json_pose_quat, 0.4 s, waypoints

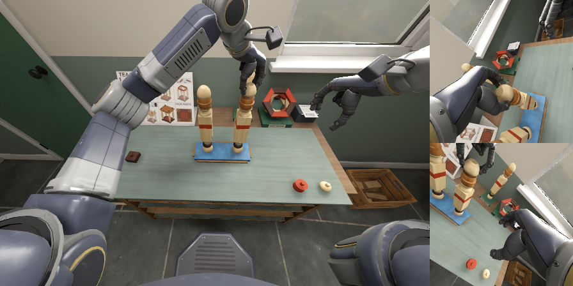R 424 -295 371, 0 0 -100, 99 15 0, 67, tips 15 6 124, 24 88 126, 6 88 125, -10 40 66, -22 39 60. L 545 -100 380, 0 -1 -100, -71 71 0, 38, tips 15 -19 124, 24 -73 125, 7 -72 125, -10 -43 56, -22 -42 51. Base. Camera 110 0 634, 62 2 -78, 3 -100 0
{"right": {"position": [0.424, -0.295, 0.371], "rotation": [0.002, 0.652, 0.758, -0.001], "gripper": 0.067, "thumb": [0.015, 0.006, 0.124], "index": [0.024, 0.088, 0.126], "middle": [0.006, 0.088, 0.125], "ring": [-0.010, 0.040, 0.066], "little": [-0.022, 0.039, 0.060]}, "left": {"position": [0.545, -0.100, 0.380], "rotation": [0.002, 0.382, -0.924, 0.003], "gripper": 0.038, "thumb": [0.015, -0.019, 0.124], "index": [0.024, -0.073, 0.125], "middle": [0.007, -0.072, 0.125], "ring": [-0.010, -0.043, 0.056], "little": [-0.022, -0.042, 0.051]}, "base": [0.000, 0.000, 0.000]}

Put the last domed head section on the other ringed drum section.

{"right": {"position": [0.424, -0.295, 0.372], "rotation": [0.001, 0.651, 0.759, 0.000], "thumb": [0.015, 0.005, 0.124], "little": [-0.021, 0.039, 0.059]}, "left": {"position": [0.545, -0.100, 0.368], "rotation": [0.000, 0.385, -0.923, -0.002], "gripper": 0.024, "thumb": [0.015, -0.022, 0.124], "index": [0.024, -0.072, 0.125], "middle": [0.006, -0.071, 0.124], "ring": [-0.010, -0.044, 0.056], "little": [-0.021, -0.041, 0.051]}, "base": [-0.001, 0.000, 0.000]}
